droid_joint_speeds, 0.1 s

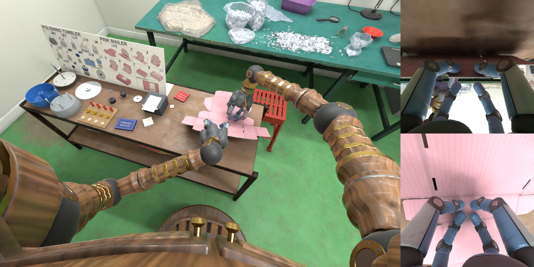R joints 22 66 -93 55 89 -78 -12, 750 -97 22, -23 21 -95, 72 70 -2, 23, tips 0 -22 178, 22 0 179, 0 21 178, -17 -1 176. L joints 61 25 -118 124 -21 -86 13, 579 -1 116, 76 -3 -65, -42 73 -54, 49, tips 0 35 179, 34 0 179, 0 -34 179, -34 0 179. Torso joints 267. Base. Camera 102 9 856, 52 7 -85, 14 -99 0

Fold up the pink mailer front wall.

[-0.01, 0.00, 0.00, -0.02, -0.01, 0.01, 0.00, 0.88, 0.000, 0.000, 0.000, 0.000, 0.000, 0.000, 0.000, 0.000, 0.000, -0.014, 0.002, 0.005, -0.48, -0.24, 0.90, 0.01, 0.16, -0.09, -0.52, 0.76, 0.000, 0.000, 0.000, 0.000, 0.000, 0.000, 0.000, 0.000, 0.000, 0.000, 0.000, 0.000, 0.000, 0.000, 0.000, 0.00]
